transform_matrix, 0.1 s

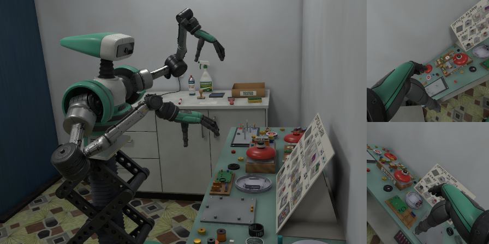R 484 -220 214, 27 17 -95, 89 32 31, 96, tips 15 -12 123, 21 106 124, 4 106 125, -13 107 122, -28 104 102. L 459 221 444, 0 0 -100, -100 0 0, 96, tips 15 12 123, 21 -106 124, 4 -106 125, -13 -107 122, -28 -104 102. Base. Camera 731 -1489 648, -23 93 -28, 97 22 -7
right matrix: -0.358 0.894 0.267 0.484 0.931 0.322 0.173 -0.220 0.068 0.311 -0.948 0.214; gripper: 0.096; thumb: 0.015 -0.012 0.123; index: 0.021 0.106 0.124; middle: 0.004 0.106 0.125; ring: -0.013 0.107 0.122; little: -0.028 0.104 0.102
left matrix: 0.001 -1.000 -0.002 0.459 -1.000 -0.001 -0.002 0.221 0.002 0.002 -1.000 0.444; gripper: 0.096; thumb: 0.015 0.012 0.123; index: 0.021 -0.106 0.124; middle: 0.004 -0.106 0.125; ring: -0.013 -0.107 0.122; little: -0.028 -0.104 0.102
base: 0.000 0.000 0.000

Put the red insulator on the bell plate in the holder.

right matrix: -0.242 0.959 0.146 0.460 0.969 0.230 0.092 -0.247 0.055 0.164 -0.985 0.201
left matrix: 0.001 -1.000 -0.001 0.458 -1.000 -0.001 -0.002 0.221 0.002 0.001 -1.000 0.445
